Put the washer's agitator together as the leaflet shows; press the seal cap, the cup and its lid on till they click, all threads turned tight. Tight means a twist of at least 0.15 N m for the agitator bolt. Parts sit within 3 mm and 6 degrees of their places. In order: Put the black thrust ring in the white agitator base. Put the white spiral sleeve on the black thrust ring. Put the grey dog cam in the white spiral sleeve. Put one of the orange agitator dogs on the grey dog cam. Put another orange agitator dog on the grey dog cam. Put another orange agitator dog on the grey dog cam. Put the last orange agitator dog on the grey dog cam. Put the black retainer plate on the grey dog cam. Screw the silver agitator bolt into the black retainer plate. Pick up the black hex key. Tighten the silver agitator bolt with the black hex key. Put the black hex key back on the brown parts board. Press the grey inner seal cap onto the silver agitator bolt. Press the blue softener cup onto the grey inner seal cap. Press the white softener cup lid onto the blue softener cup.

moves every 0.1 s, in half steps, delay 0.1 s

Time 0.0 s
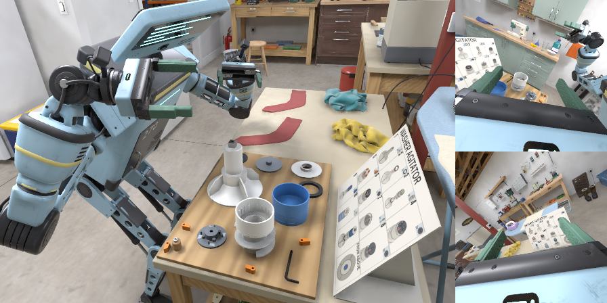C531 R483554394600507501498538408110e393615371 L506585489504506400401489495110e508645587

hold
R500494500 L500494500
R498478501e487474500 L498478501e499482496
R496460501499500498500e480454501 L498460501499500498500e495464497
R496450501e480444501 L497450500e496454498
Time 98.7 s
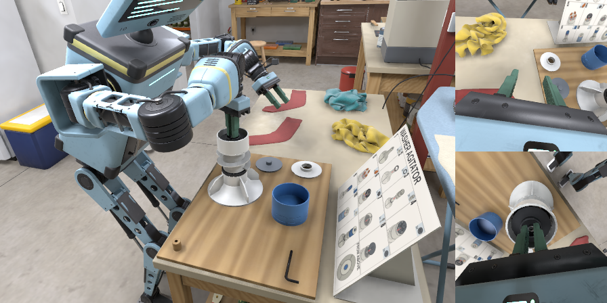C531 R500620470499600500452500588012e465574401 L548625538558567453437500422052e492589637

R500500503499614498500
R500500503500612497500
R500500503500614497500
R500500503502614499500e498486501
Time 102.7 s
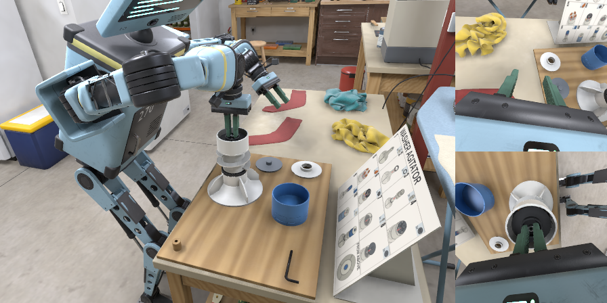C531 R499620470500600500405500530016e461552404 L548625538558567453437500422052e492588637

hold
hold
hold
R500488500
R500470500
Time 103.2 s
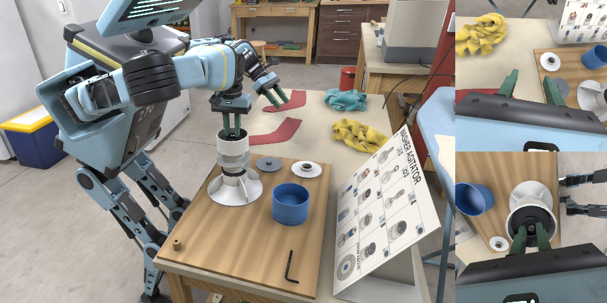C531 R499618470500600500405500530021e461551404 L548625538558567453437500422052e492588637

R502466496
R504474489
R509482482
R513490474
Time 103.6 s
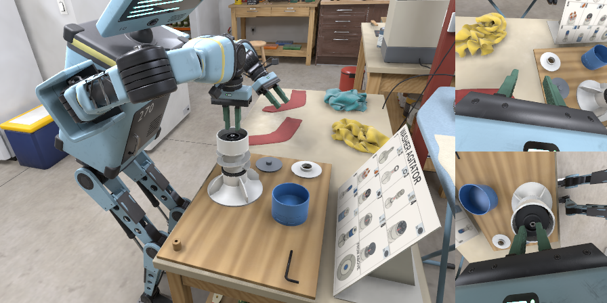C531 R500612468500600500405500530021e459549403 L548625538558567453437500422052e492588637

R522496454e482498481
R533498429e477506472
R545500406
R551504391
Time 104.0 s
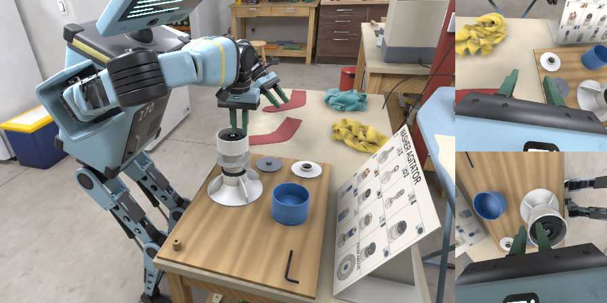C531 R508611453500600500405500530021e455551397 L548625538558567453437500422052e492588637

R551518386
R553534387
R549552393498502501500
R547566400
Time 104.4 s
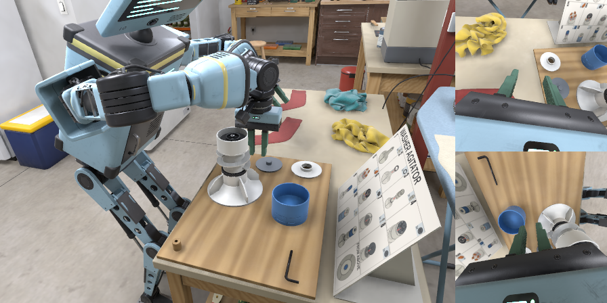C531 R519618428499600500405499530021e452559391 L548625538558567453437500422052e492588637

R545578406
R543584411
R543588416
R541594420
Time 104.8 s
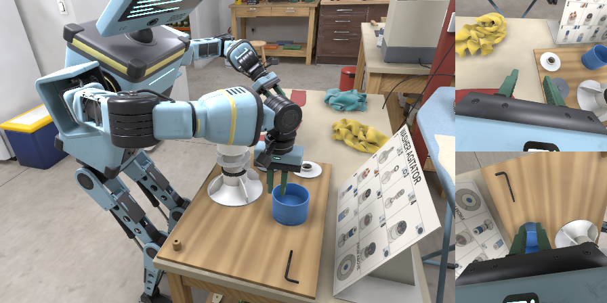C531 R529636407499600500405499531021e455570391 L548625538558567453437500422052e492588637

R535602432e525556518
R525608449e526558523
R516592472e522550521
R508568491
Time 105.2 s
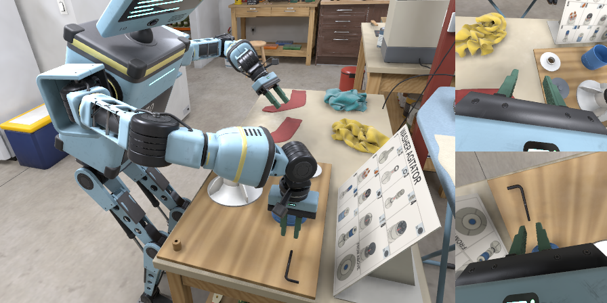C531 R534658395499600500405499531021e460582395 L548625538558567453437500422052e492588637

R503544500
R503520503
R501506502
hold
